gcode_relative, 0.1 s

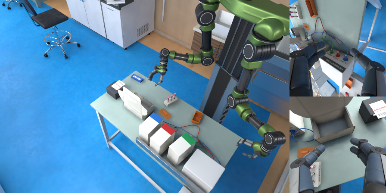R 436 -253 1052, 67 9 -74, 10 -99 -2, 60, tips 0 -39 145, 12 38 147, -12 37 147. L 237 511 1047, 25 -58 -78, -15 77 -62, 60, tips 0 39 146, 12 -38 147, -12 -37 147. Base. Camera 1025 700 2206, -30 -56 -77, -88 47 0

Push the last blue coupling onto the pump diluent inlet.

M2
